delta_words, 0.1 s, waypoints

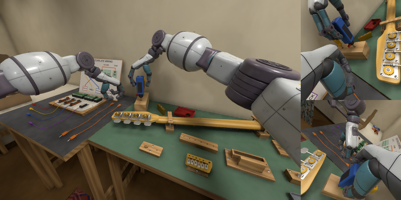R -57 214 665, 0 100 -1, -99 0 17, 59, tips 21 18 153, 30 98 155, 6 98 155. L -211 300 628, 1 100 1, -82 1 -57, 2, tips 24 -42 133, 27 -75 135, 9 -54 93. Base. Head -1 26. Camera 398, 0 44 90, 100 0 0

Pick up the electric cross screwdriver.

R right 0 tipaway 0 close 16t500508500i500491500m500491500 L right 1 close 1t500500500i500500500m500500500 B500500500 E501500
